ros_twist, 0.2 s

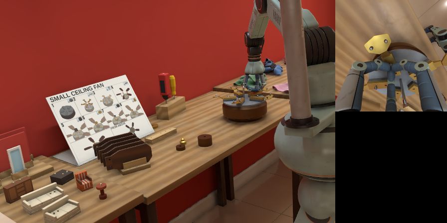R 465 -431 112, 0 1 -100, -33 95 1, 3, tips 0 -10 133, 8 5 133, -8 5 133. Base. Camera -546 1193 617, 68 -68 -29, -73 -68 -11

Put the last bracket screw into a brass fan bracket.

twist: {linear: {x: 0.000, y: 0.000, z: 0.000}, angular: {x: 0.00, y: 0.00, z: 0.00}}
gripper: {position: 0.014}
thumb: {thumb_x: 0.000, thumb_y: -0.033, thumb_z: 0.001}
index: {index_x: 0.028, index_y: 0.015, index_z: 0.001}
middle: {middle_x: -0.031, middle_y: 0.015, middle_z: 0.001}
cmd_vel: {linear: {x: 0.000, y: 0.000}, angular: {z: 0.00}}
